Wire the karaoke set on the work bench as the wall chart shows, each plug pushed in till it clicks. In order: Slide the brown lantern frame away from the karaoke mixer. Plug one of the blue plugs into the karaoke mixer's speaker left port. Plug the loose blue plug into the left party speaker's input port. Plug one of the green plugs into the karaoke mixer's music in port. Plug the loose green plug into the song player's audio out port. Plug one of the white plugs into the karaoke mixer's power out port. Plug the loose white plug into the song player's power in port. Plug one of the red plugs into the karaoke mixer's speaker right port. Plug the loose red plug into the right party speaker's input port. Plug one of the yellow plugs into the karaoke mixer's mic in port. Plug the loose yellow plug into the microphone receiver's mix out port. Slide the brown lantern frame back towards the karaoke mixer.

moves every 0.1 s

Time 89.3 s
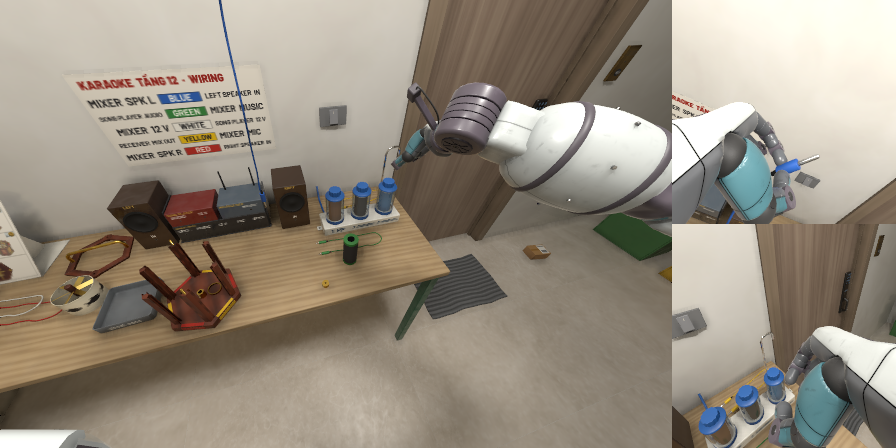C545 R544578387456582537564500577015t524534633i526582635m508555593e650558291 L458480387563558552564499424000t524457632i529430635m509444579e354497280 E500545

Le500482485
Le501481485
Le502480485
hold
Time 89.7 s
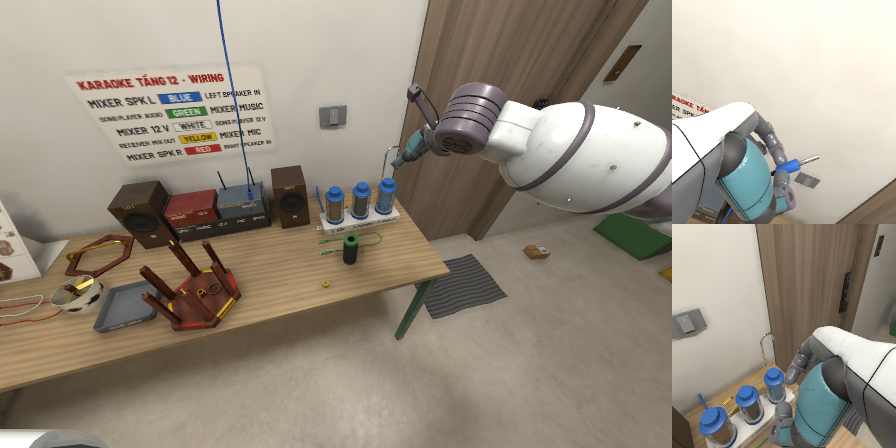C545 R544578387456582537564500577015t524534633i526582635m508555593e650558291 L458480387563557552564499423000t524457632i529430635m509444579e355489274 E500545

hold
hold
hold
hold
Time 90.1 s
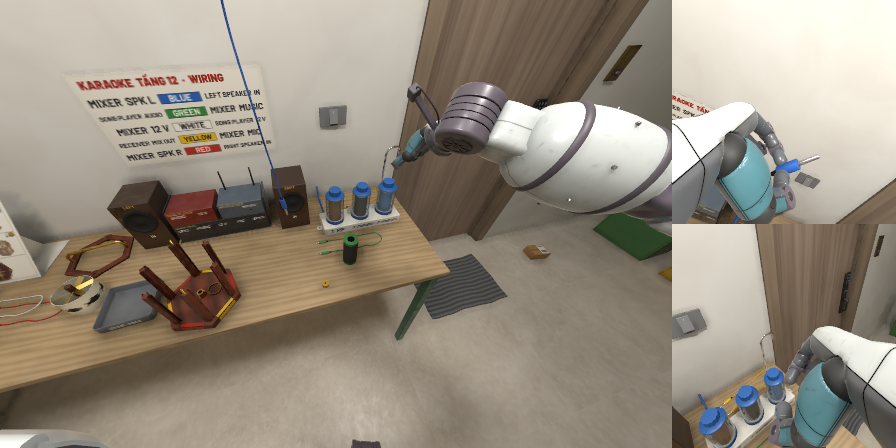C545 R544577387456582537564500577015t524534633i526582635m508555593e650558291 L458480387563558552564499424000t524457632i529430635m509444579e355488273 E500545

hold
Lt504487494
hold
B501504502
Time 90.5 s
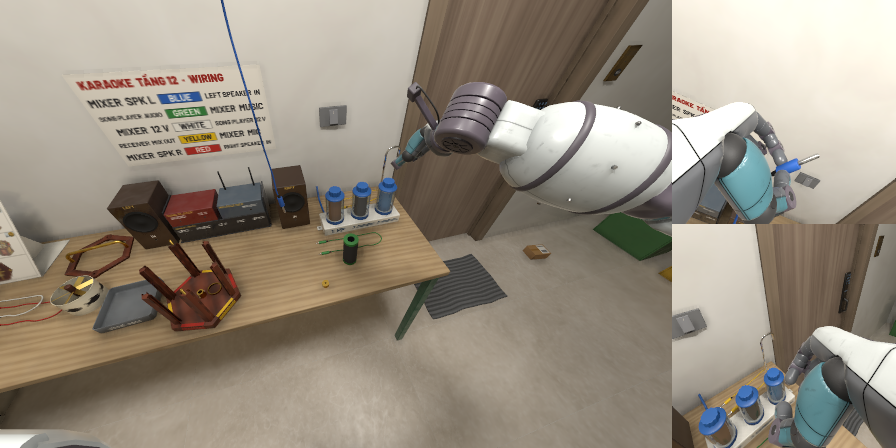C545 R544577387456582537564500577015t524534633i526582635m508555593e650558291 L458480387563558552564499424000t525457632i529430635m509444579e355488273 E500545

B502509506
B503514510
L494501501 B504519513
B506524515
